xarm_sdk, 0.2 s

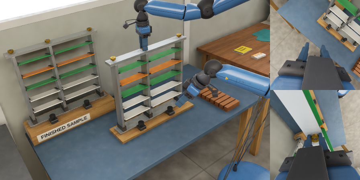R 696 -21 489, 0 0 -100, -70 72 0, 26. L 414 231 362, 59 3 -81, 2 -100 -2, 42. Base. Camera 117 1239 1074, 39 -76 -52, -90 -42 -7
right.set_servo_cartesian([696.1, -21.2, 488.8, 179.9, 0.0, -135.8])
right.set_gripper_position(238)
left.set_servo_cartesian([413.9, 231.3, 362.2, -178.6, -36.1, 0.5])
left.set_gripper_position(377)
base.move(0.0, 0.0, 0.0)

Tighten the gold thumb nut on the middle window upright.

right.set_servo_cartesian([696.5, -21.2, 488.5, 179.9, 0.0, -110.8])
right.set_gripper_position(337)
left.set_servo_cartesian([414.1, 231.2, 362.0, -178.6, -36.1, 0.5])
base.move(0.0, -0.1, 0.0)
